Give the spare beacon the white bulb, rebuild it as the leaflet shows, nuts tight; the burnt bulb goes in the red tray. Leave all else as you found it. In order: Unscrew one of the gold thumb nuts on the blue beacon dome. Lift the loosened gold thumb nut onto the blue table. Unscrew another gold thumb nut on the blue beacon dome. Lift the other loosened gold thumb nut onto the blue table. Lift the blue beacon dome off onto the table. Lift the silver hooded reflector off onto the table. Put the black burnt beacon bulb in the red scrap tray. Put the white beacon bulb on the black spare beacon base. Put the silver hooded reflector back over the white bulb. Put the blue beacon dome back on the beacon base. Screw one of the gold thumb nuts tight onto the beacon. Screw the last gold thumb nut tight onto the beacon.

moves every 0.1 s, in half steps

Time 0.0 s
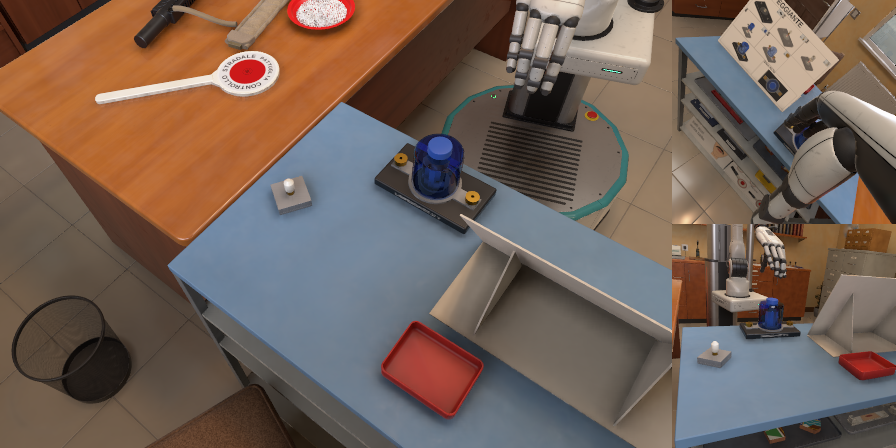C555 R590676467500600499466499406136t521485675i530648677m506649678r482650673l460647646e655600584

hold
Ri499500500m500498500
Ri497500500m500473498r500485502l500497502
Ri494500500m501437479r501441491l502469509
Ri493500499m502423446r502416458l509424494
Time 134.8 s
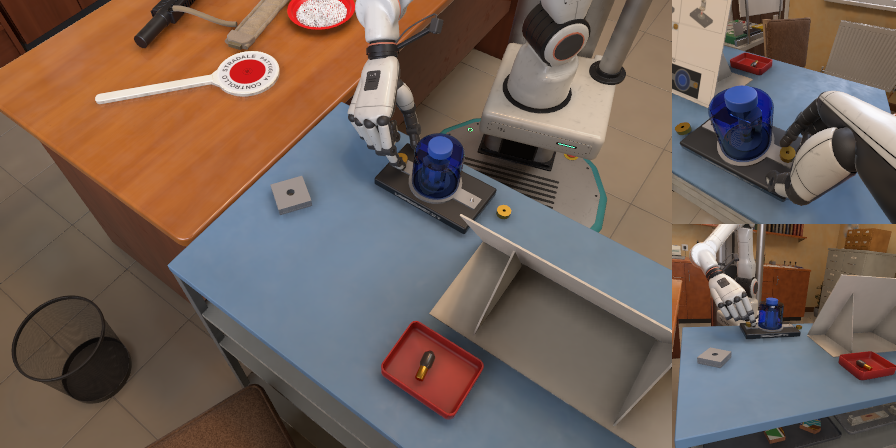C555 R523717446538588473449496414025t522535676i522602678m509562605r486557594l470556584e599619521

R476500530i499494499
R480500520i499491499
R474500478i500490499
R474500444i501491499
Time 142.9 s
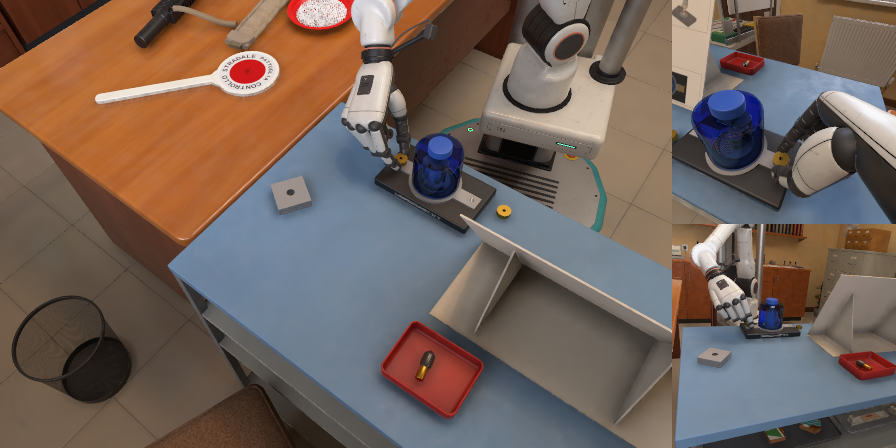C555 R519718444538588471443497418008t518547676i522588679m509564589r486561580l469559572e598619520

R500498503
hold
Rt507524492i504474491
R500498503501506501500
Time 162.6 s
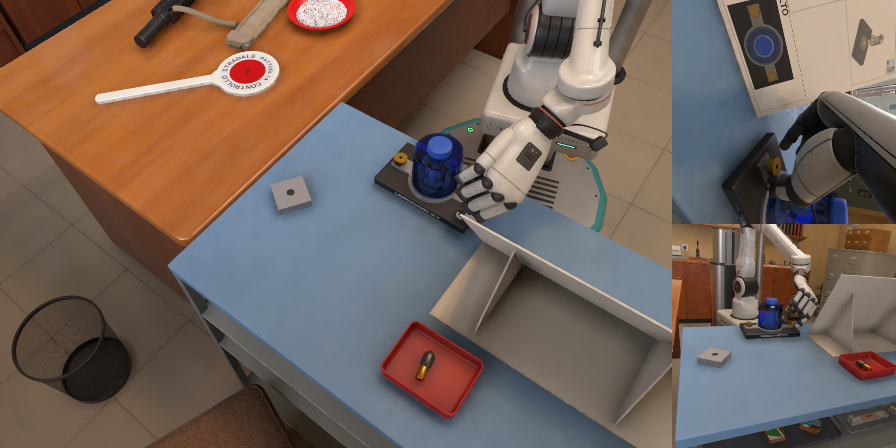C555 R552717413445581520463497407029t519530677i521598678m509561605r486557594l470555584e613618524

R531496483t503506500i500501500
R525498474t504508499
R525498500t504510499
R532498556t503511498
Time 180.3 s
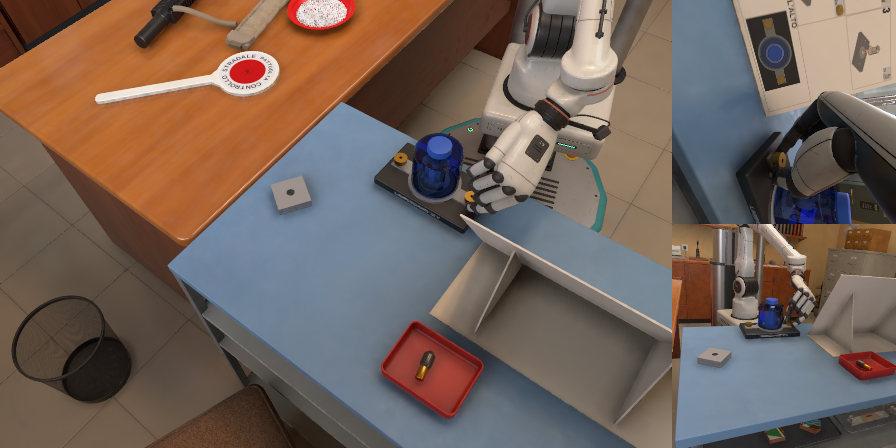C555 R555718416445582517466497406008t521545677i522587678m509562592r486558582l470558573e614618530

R494500500501534501500t503525492m500501497r499502498l500501498
R494500500501534501500
R493500502501534501500m500502498r500502499l500501500
R496500501501524501500
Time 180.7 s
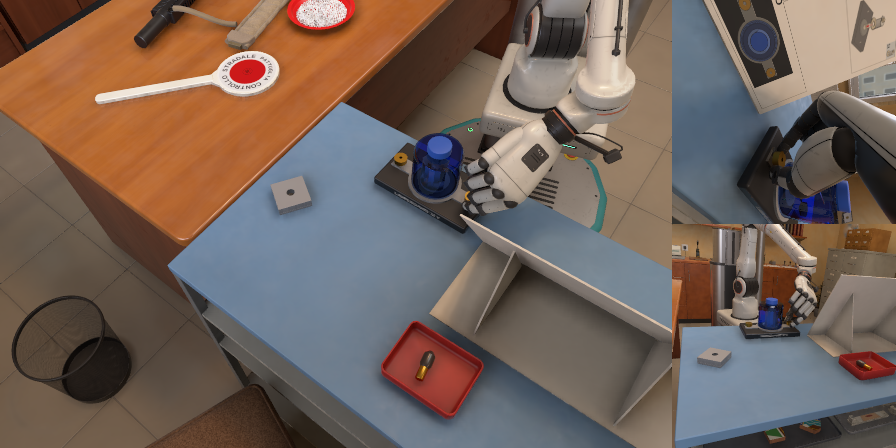C555 R554718416451582530445497417008t520545676i522586678m509563589r486560580l469559572e612618520

hold
hold
R497498503500512500500t506525492
R497498503501526499500
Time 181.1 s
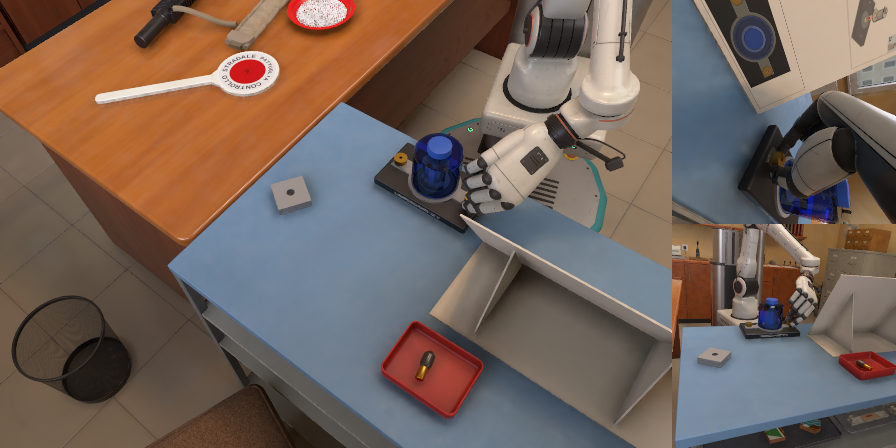C555 R554718416452582532440496420009t520545676i522586678m509564589r486561580l469560572e612618516

R497500500501530499500
R497500500501528501500
R499500501501518501500
hold
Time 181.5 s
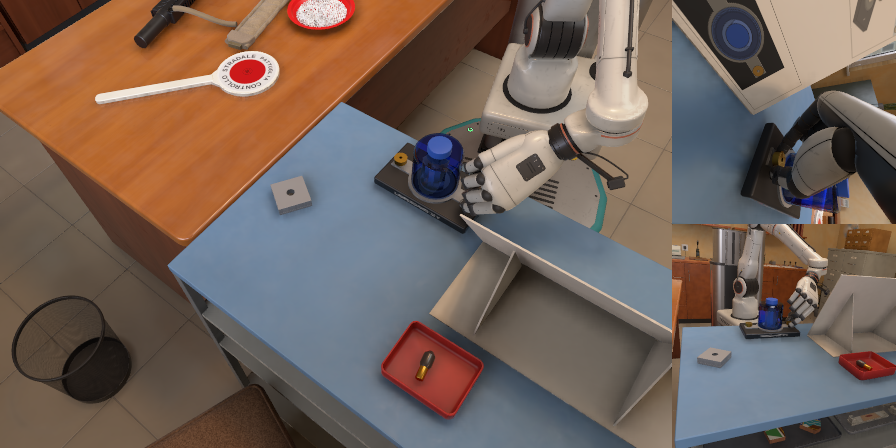C555 R554718416459582541427497432008t519545676i523586678m509564589r486561580l469560572e611619508

R501498504
hold
Rt505519494i502482494
Rt502506498i501494498
Rt500499500i500501500
Rt500499500i500501500
Rt500498500i500501500
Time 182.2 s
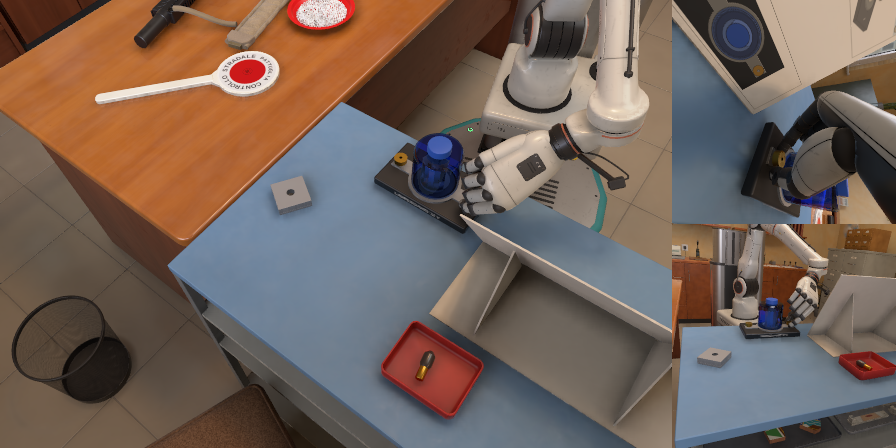C555 R554718416459581541426497433011t519544676i522589679m509564589r486561580l469560572e611619508

Rt500497500i500501500
R499498501t500494500i499505499m500499502r500499502l500499502
R499496501t501491500i499511499m500500503r500498506l500500504
Rt502493500m500498510r500498505l500498505
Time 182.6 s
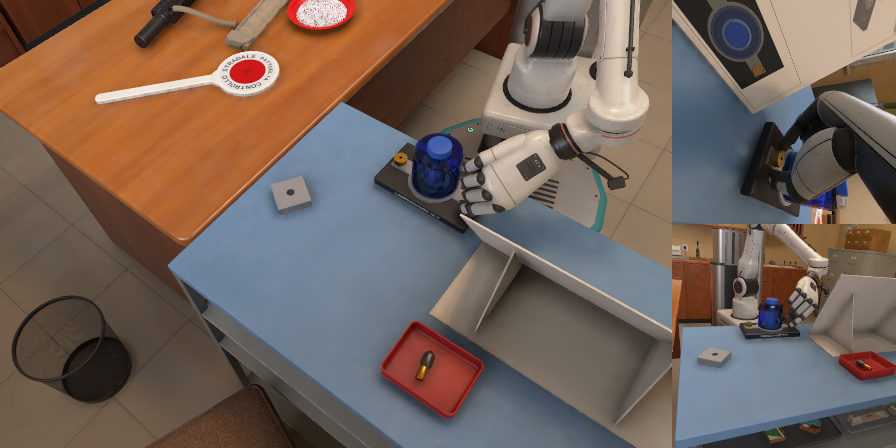C555 R554718416459581541426497433022t520536676i522597678m509563591r486559584l468559575e611619508

Ri500505500m499500508r500498509l501497508
Rm499500509
R500500503500498500500m499500507r500499506l501500504
R501500504500488500500m500499505r500500503l501500502
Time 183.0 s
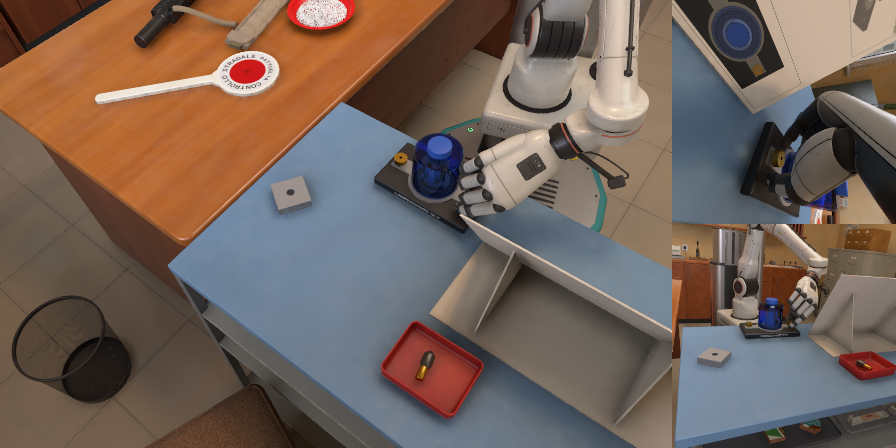C555 R554718416458581541427497431026t521534676i522600678m509562603r486557592l469557582e611619508

R501498504500478500500m500500503r500500502l501500502
R503498506499474499500m500500502
R503500506499472499500r500500501l500499501
R504500504499470499500l500499501
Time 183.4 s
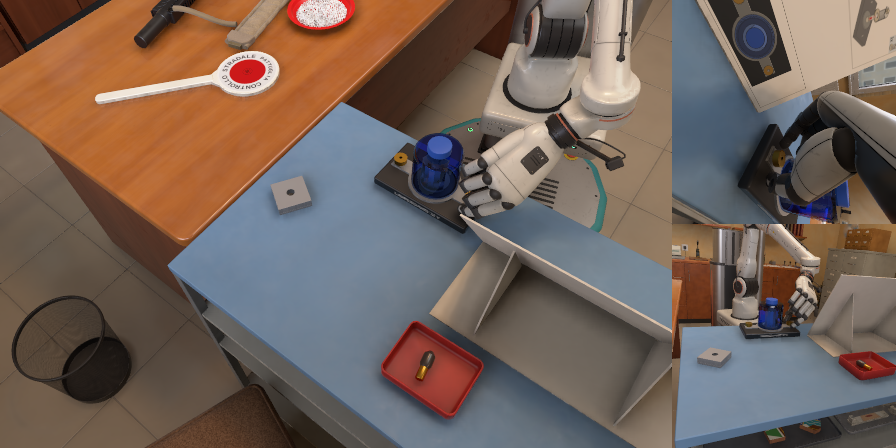C555 R554718417452581533440497420026t521534676i522600678m509561605r486557593l470556584e612618516

R503498503499470499500
R501498504499470499500
R500500506499470499500
R503500506497472500500
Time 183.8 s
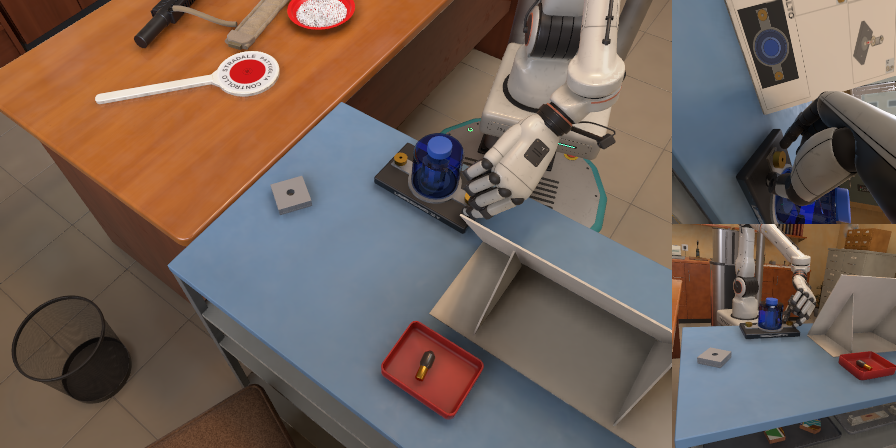C555 R555718416445581519463497407026t521534676i522600678m509561605r486557594l470555585e613618526

R503498506497472500500t500502500i499499500
R501498504499478499500t500505500i499496500
R500498503499486499500
R499500501500492500500t500504500i500496500
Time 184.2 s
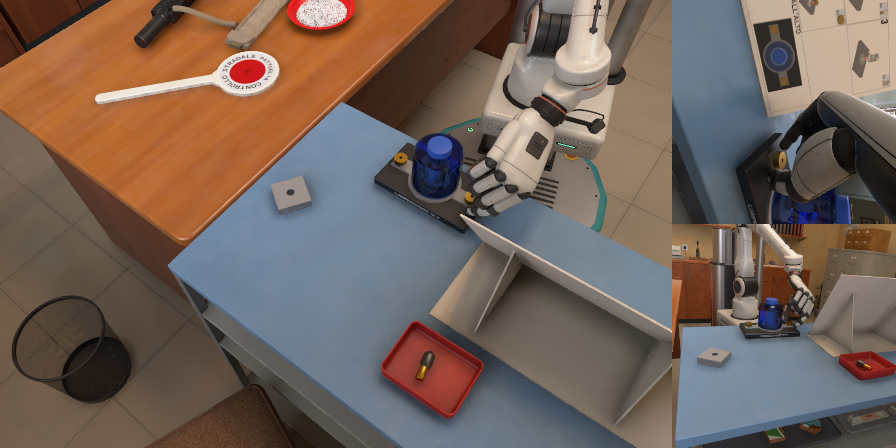C555 R555718417442581510477497403020t521538676i521597678m509561605r486557594l470555585e615618533

R499500501t500503500i500495500
Rt500503500
Rt500503500i500495500
Rt500504500i500495500
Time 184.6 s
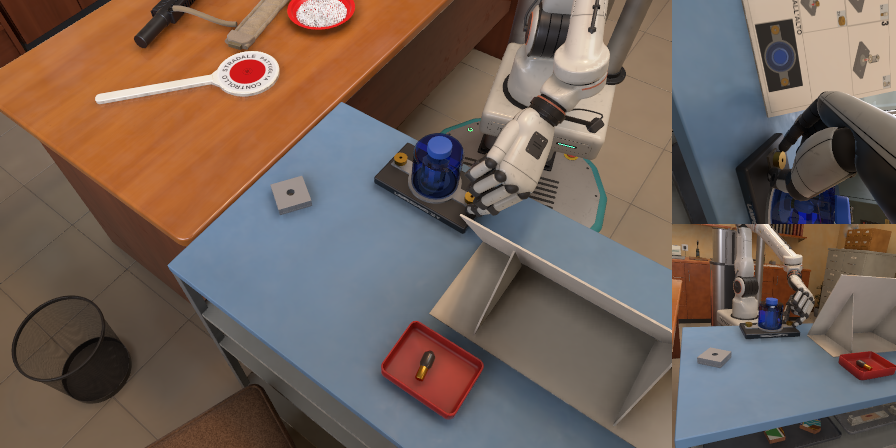C555 R555718417442581510478497402014t521542676i522593678m509561605r486557594l470555585e615618533

Ri500495500
Rt500504500i500495500
Rt500499500i500495500
Rt500504499i500495499
Rt501514496i502486495m500500497r500500496l501501497
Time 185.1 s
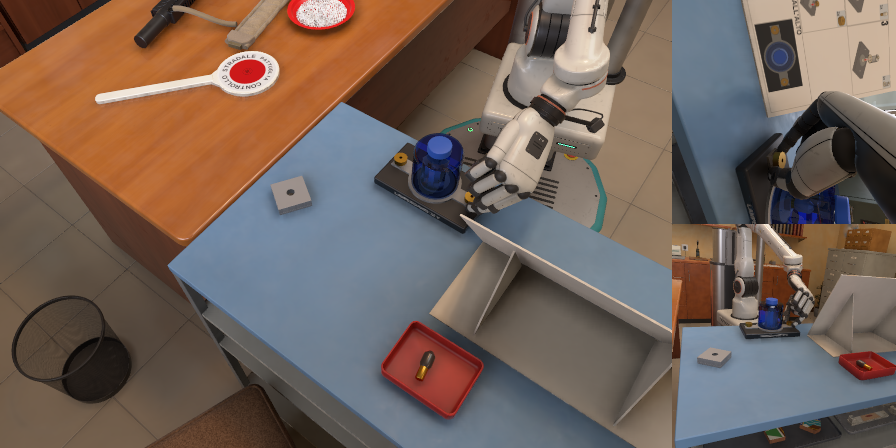C555 R555718417442581510478497403011t521543677i522589679m509562605r486557594l470555585e615618533

Rt502523493i503478492m500500495l501501496
Rt502525492i504477491r500500496
R499498501500502500500i504477492m500500495r500500496l501501496
R497498500500514500500m500500496r500500496
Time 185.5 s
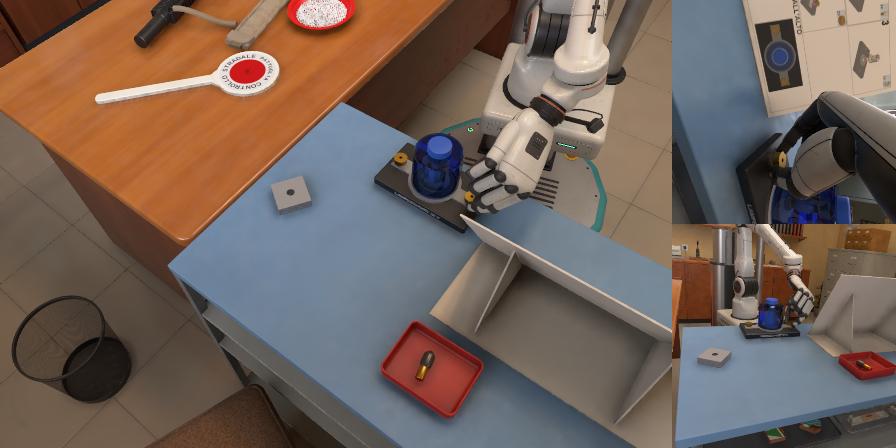C555 R555718417442581511478497403008t521545676i522587678m509562600r486557589l470556580e615618533

R499498499500528500500m500500496r500500496l501501497
R497498497500534500500t503525492m500500496r500501496l500501497
R496500499500534500500m500500496r500501496l500501497
R494500500501534501500t505525492m500500496r499501496l500501497
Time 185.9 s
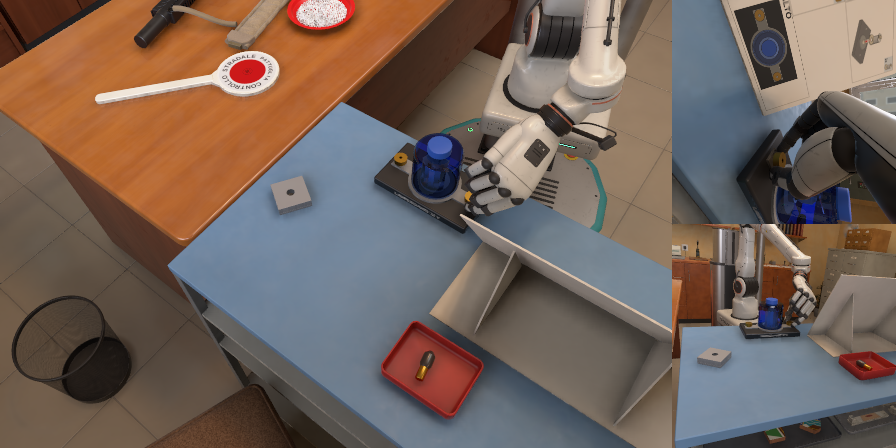C555 R555718416447582522456496410009t519544676i523587678m509562595r486558584l470558576e613618525

R493498502501532501500m500500496r499501497l500501497
R494500503503520500500
R496500504503508500500m500501497r500502498l500501498
hold
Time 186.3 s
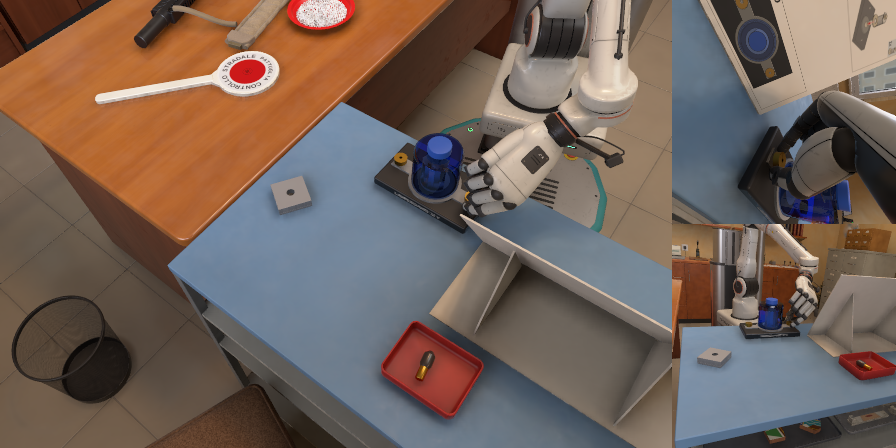C555 R555718416451582530444497417009t520544676i523587678m509562591r486558581l469559573e612618518

hold
R496500504500514500500t506526492m500501499r499502499
R494500503500526500500
R494500503503530500500
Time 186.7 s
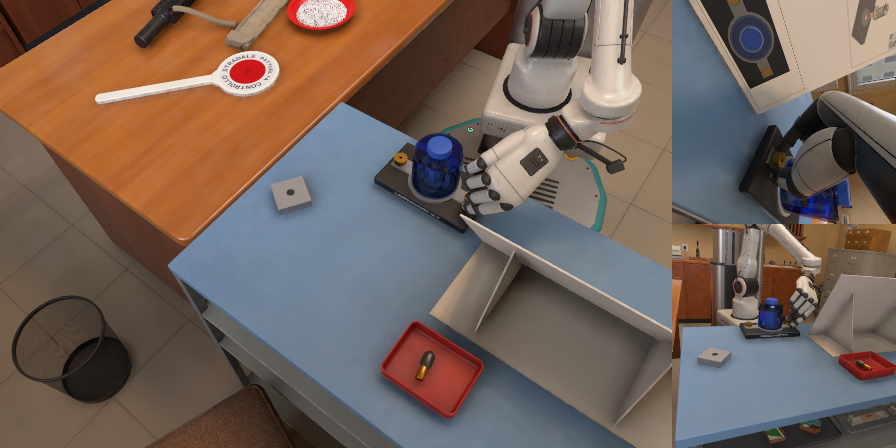C555 R554718416454582535436497423010t520544676i523587678m509564589r486561580l469560572e612618514

R497498500503528500500
R500500500501518501500
hold
hold
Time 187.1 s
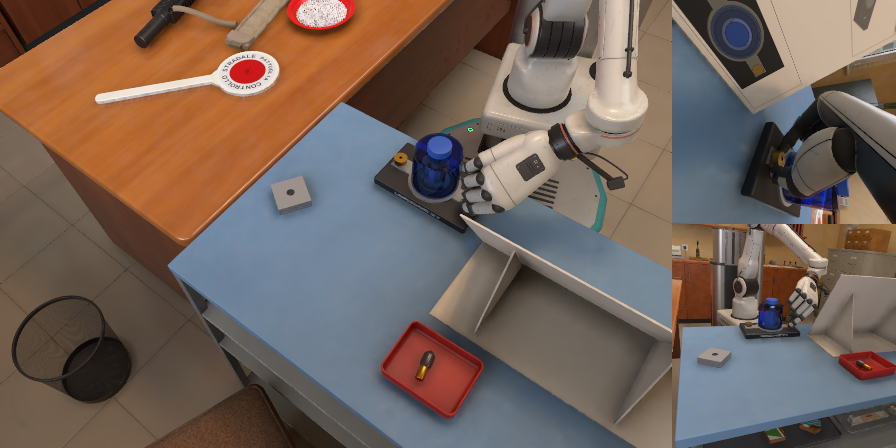C555 R554718416459581541426497433009t520545676i523587678m509564589r485561579l469560572e611619508

R500498503t505519495i502483495
R500496503t502506499i501494499
Rt500499500i500501500
R499498501t500499500i500501500
R499500501t500498499i500501499
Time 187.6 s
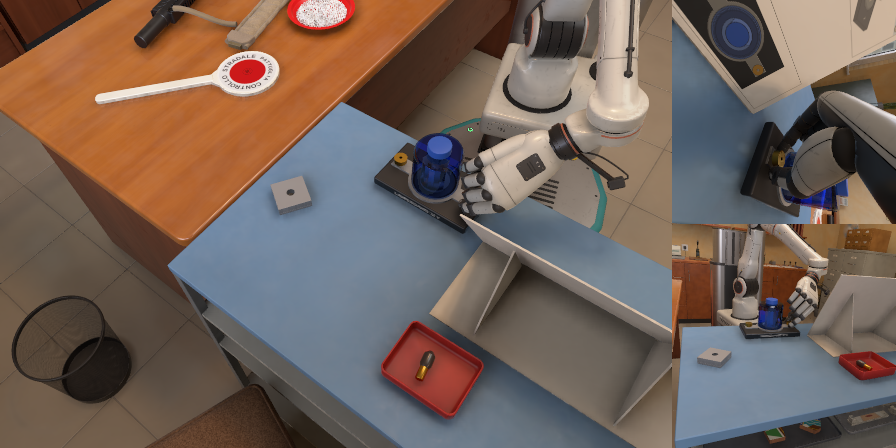C555 R554718416459581541426497433012t520544677i523589678m509564589r485561579l469560572e611619508

Rt500498500i500502500
Rt500494500i499505500m500499502r500499502l500499502
Rt501491500i499510500m500500503r500500505
Rt501493500i499507500m500498510r500498505l501497507
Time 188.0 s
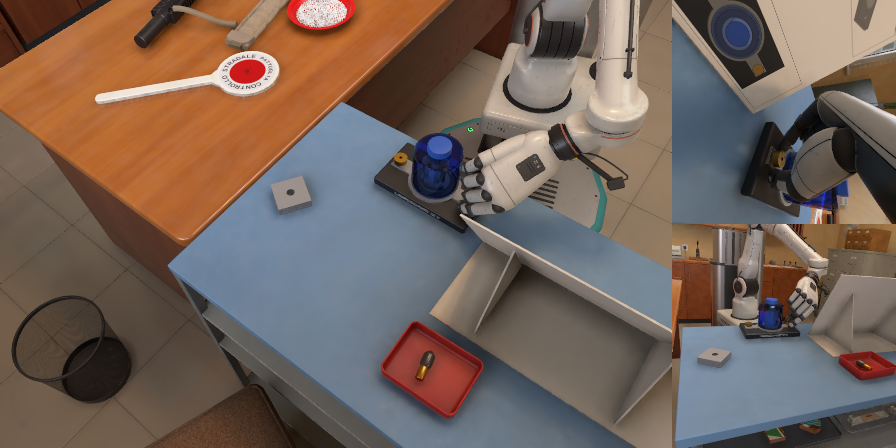C555 R554718416459581542426497433020t520538677i522594678m509563590r486560582l468559574e611619508

R501498501499492499500m500499506r501495506l501498504
R503498503499480499500i500501500m500498511r500497508l501498507
R504498507500472500500m500500508l501499506
R503498506500470500500r500501505l501499506
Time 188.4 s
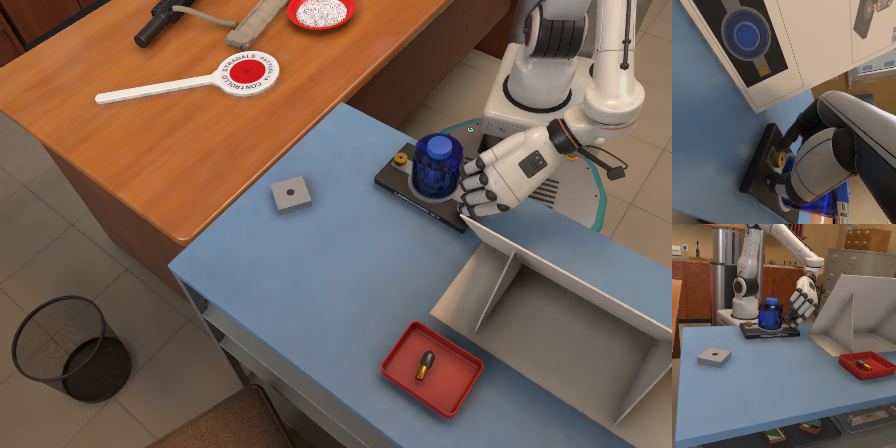C555 R554718417454581536435497424025t521534676i522599678m509561602r486557591l469556582e612618513

R503498506499470499500r500500503l500500503
R504500504499470499500m499500501r500500502l500500501
R504500504499468499500
R501498504499470499500t501501500m500500501
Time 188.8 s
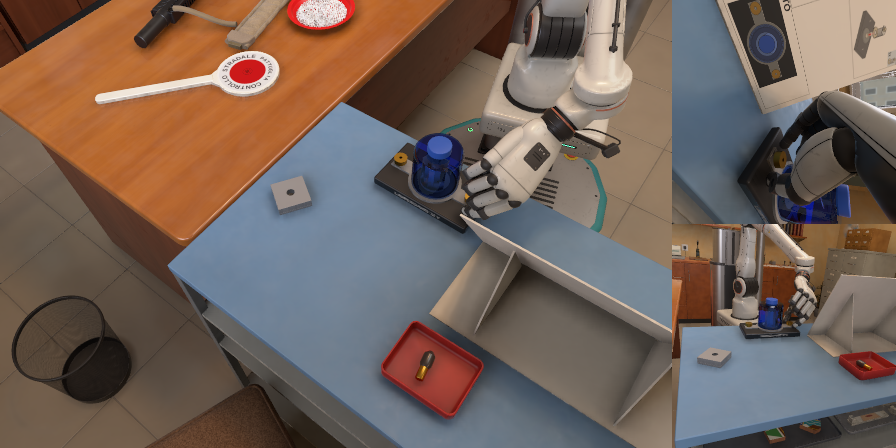C555 R555718416447581524455498411025t521534676i522599678m509562605r486557594l469556584e613618523

R500498503497478500500t501505500i500496500
R500498503
Rt500504500i499496500
Rt500503500i500496500
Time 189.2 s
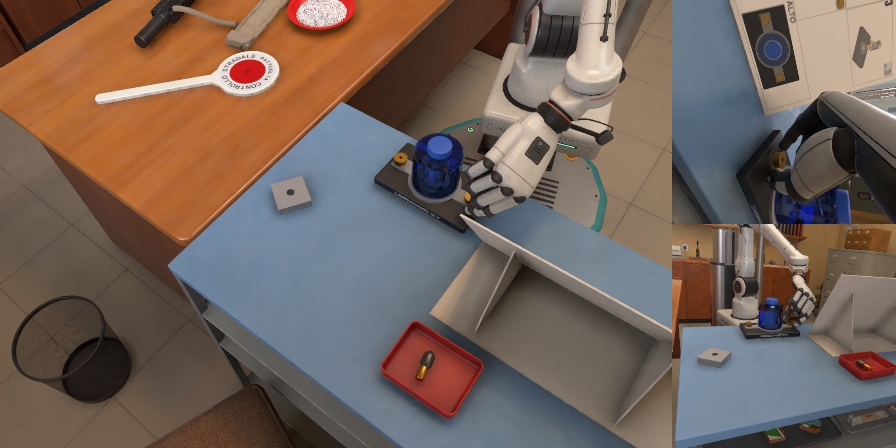C555 R555718417444581518464497407019t522539676i522596678m509562605r486557594l469556584e613618528

Rt500503500i500496500
Rt500503500i500495500
Rt500504500i500495500
Ri500495500
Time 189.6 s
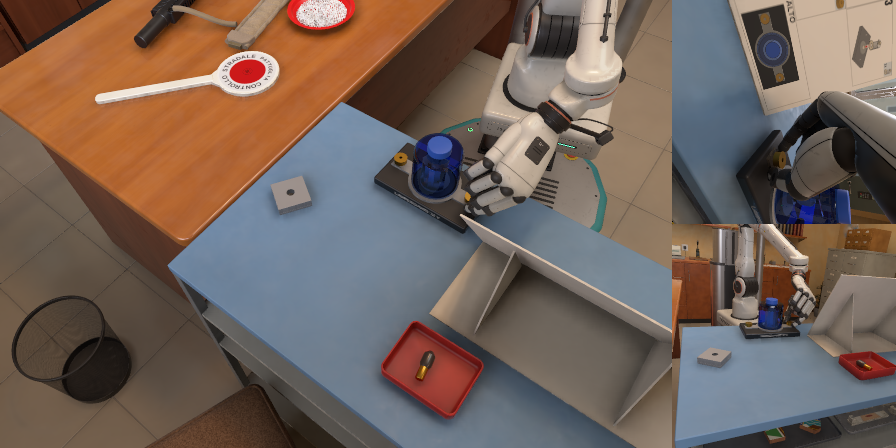C555 R555718416445581518464497407012t522542676i522591678m509562605r486557594l469556584e613618528

Rt499504500i500495500
Rt500501499i500497499
Rt501511497i502488496m500500497r500500497l501500498
R499500501t502521494i503479493m500499495r500500496l501501496
Rt502525492i504476491r500500496
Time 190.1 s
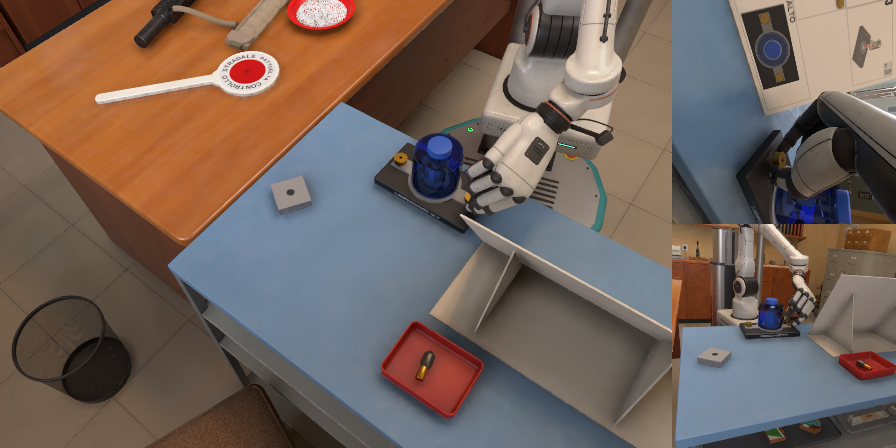C555 R555718416445581518464497407009t522545676i522587678m509562603r486557591l470556582e613618528

Rm500500495r500500496l501501496
Rt503525492i504476492m500500495r500500496l501501497
Rr500501496l501501497
Rm500500496r500501496l500501497
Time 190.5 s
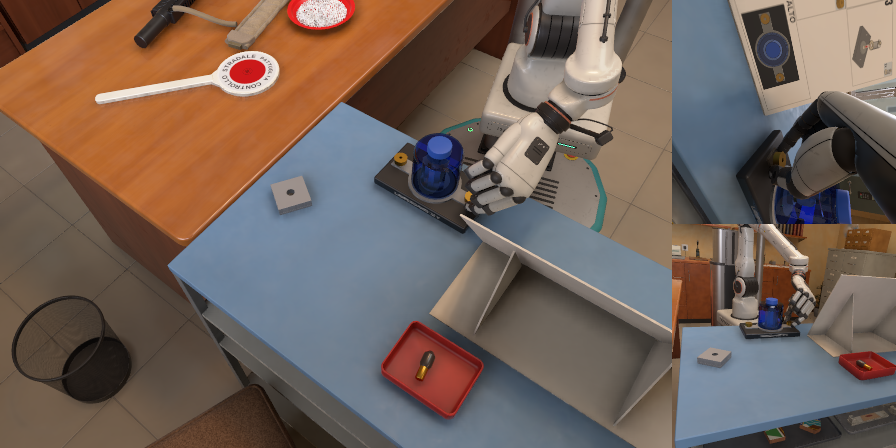C555 R555718416445581518464497407008t521545676i522587678m509561597r486557586l470557578e613618528

R499498501500508500500i504476491m500500496r500501496l500501497
R497498500500522500500
R496500499501530499500m500500496r500501496l500501497
R496500499503532500500
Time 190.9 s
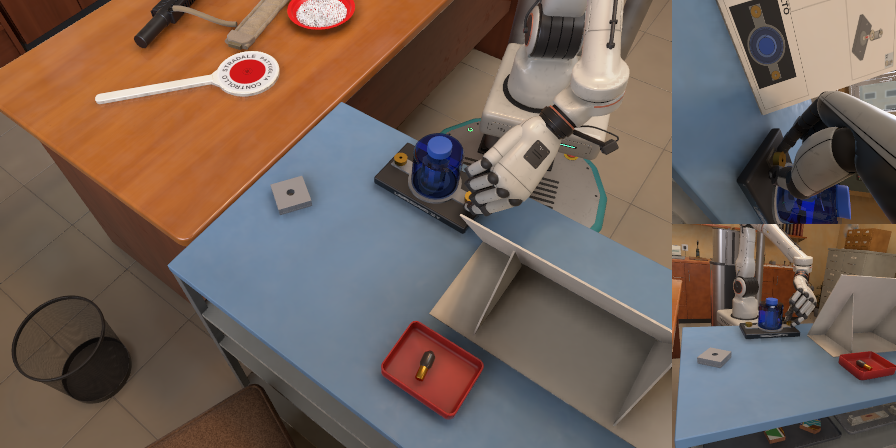C555 R555718416448582525453497412008t521545676i523587678m510562593r486558582l470558575e613618523

R494498500501532501500m500501497r499502498l500501498
R493498502500532500500
R494500503500522500500t505527491i503477492m500502498r499502499
R496500504501510501500
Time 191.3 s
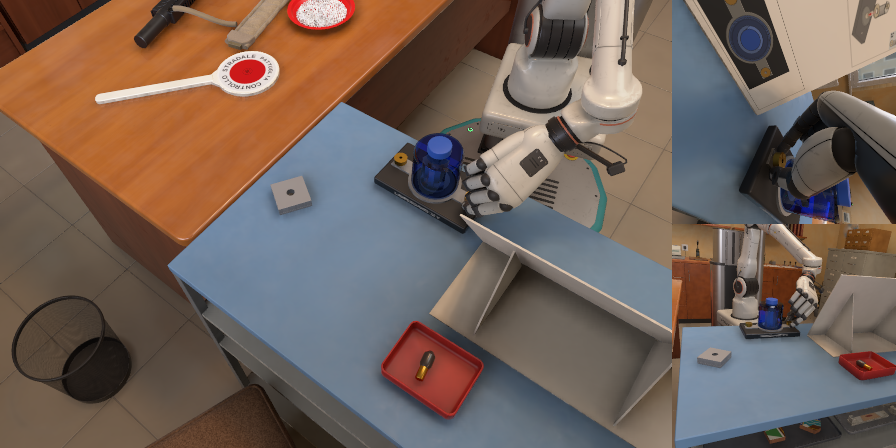C555 R554718416454582535436497423010t519544677i523586677m510563589r486560580l469560573e612618514

hold
hold
R497498506501514499500
R496498504501528499500t507527491r500501499
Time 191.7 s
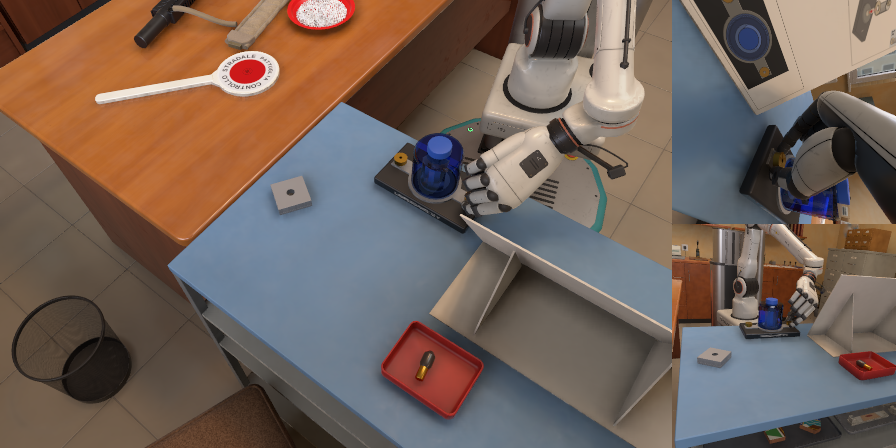C555 R554718416456582537433497426010t519544677i523586677m510564589r485560580l469560573e612619512

R494498503501532501500
R496498501501528501500
R499500499501518501500
hold
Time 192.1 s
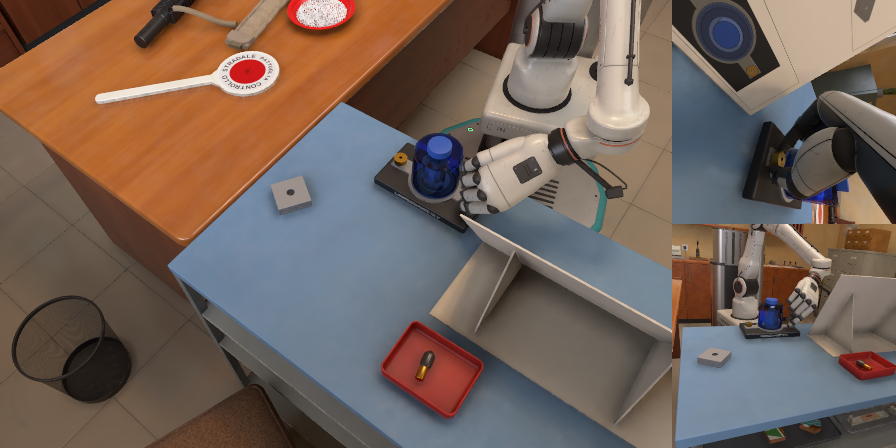C555 R554718416464582545420497440009t520545676i522586677m510564588r486561579l469560573e611620504

R501498501
hold
Rt505520494i502484495
R500498503t502507498i501494498
R500496503t500499500i500501500
Rt500499500i500501500
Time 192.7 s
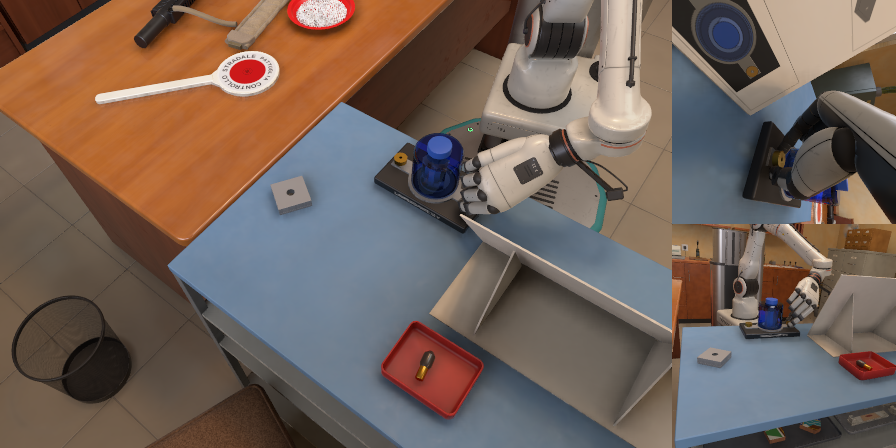C555 R554718416463581545420497441011t520543676i522588678m510564588r486561579l469560573e611620503

R499498501t500498500i500501500
R499500501t500498500i500501500
Rt500494500i499505500m500499502r500499502l500499502
Rt501492500i499510500m500500503l500500504
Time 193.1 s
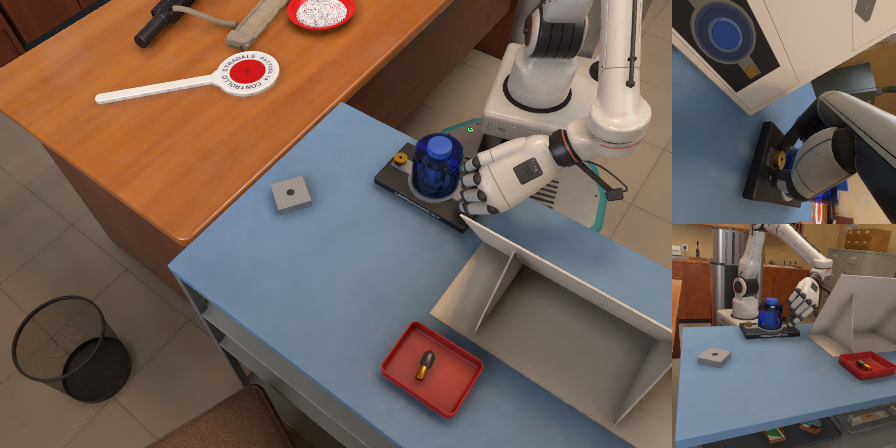C555 R554718416464581546419497441017t520539676i522591678m510563590r486560581l469559573e611620503

Rm499500508r500497508l501497507
Rm499496509r500498506l502496506
R501488501m499498510r500499504l501497506
R501466501m500500507r500498505l501498504
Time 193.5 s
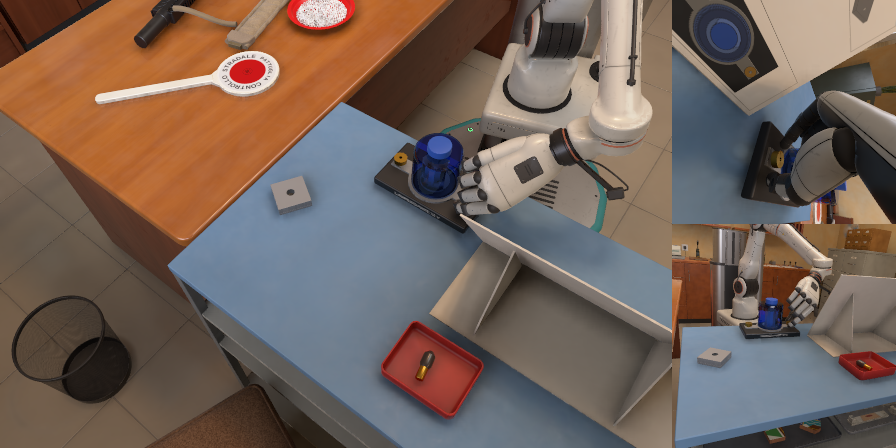C555 R554716416463581546419497441024t521534676i521599678m509560600r486558587l470555581e611620503

R500440503494498494500m500502505l500500503
R499418504484496485500m500500503r500499504l501500502
R497404506477496478500m500500503r500500503l500501502
R501402504476496476500r500501502
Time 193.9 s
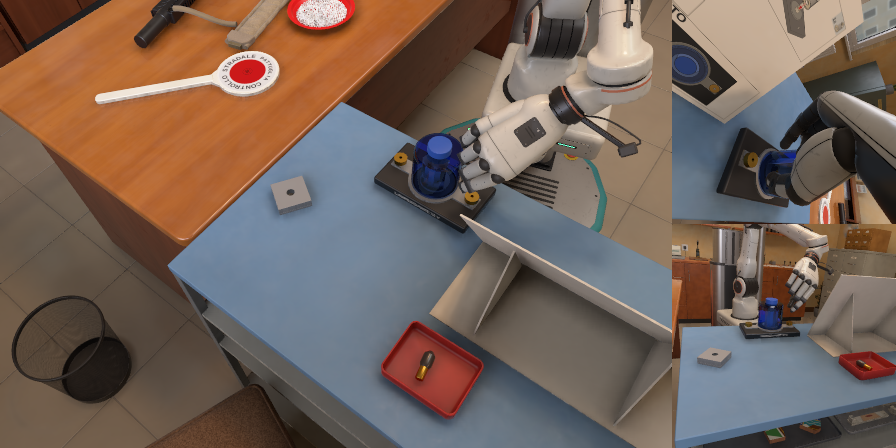C555 R554699416473590534421499439025t521534676i521599678m509561604r486556593l470555584e612618516

R508408500474494475500r500501502
R514414494473494476500
R528432485474496478500
R548458474474496475500
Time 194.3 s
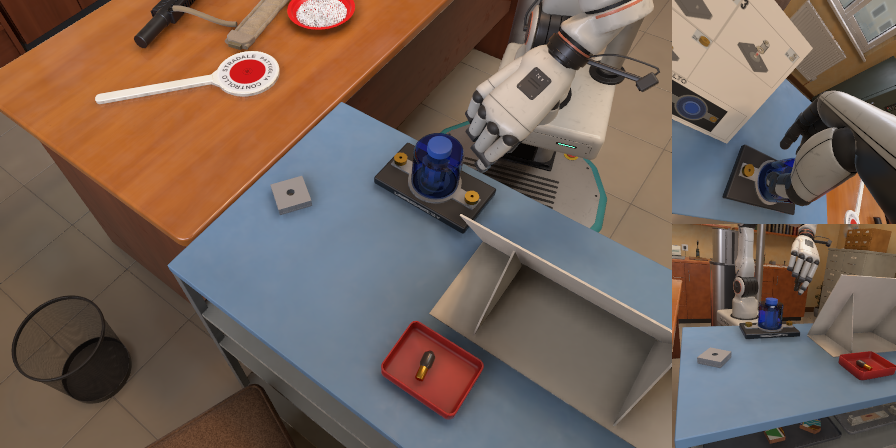C555 R560683413488598514424500435025t521534676i521599678m509561605r486557594l469556585e614618528

R555484470477496478500
R548498474484496485500
R532506484490498490500
R514506494
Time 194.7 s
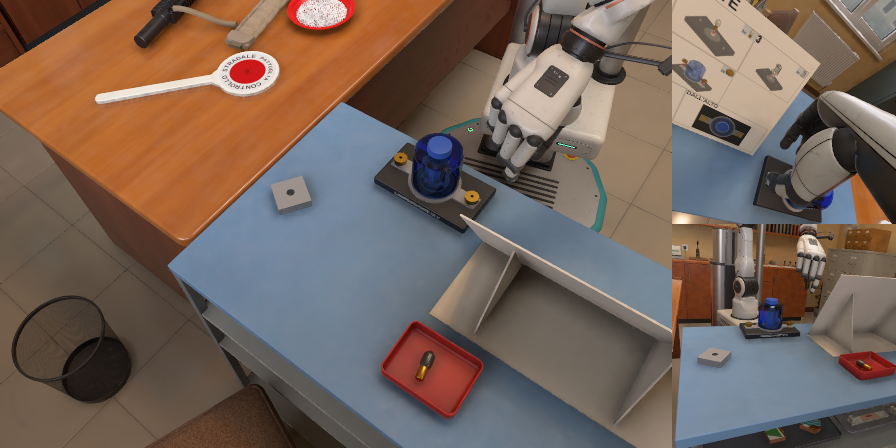C555 R570682407497600504425501433025t521534676i521599678m509561605r486557594l469556585e614618531

R503502500
hold
hold
hold
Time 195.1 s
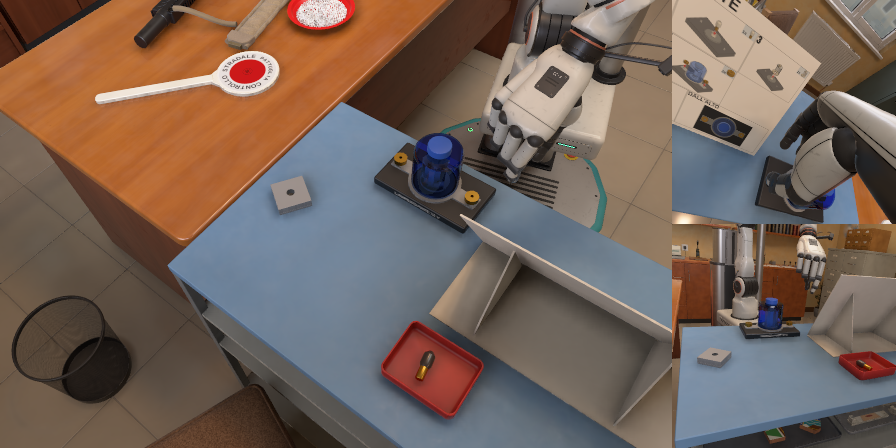C555 R570682407498600504425501433025t521534676i521599678m509561605r486557594l469556585e614618531

hold
hold
hold
hold
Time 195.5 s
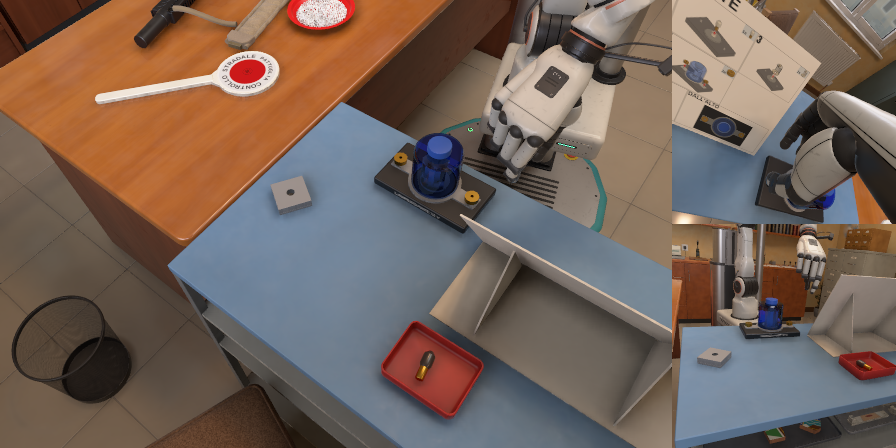C555 R570683407498600504425501433025t521534676i521599678m509561605r486557594l469556585e614618531

done
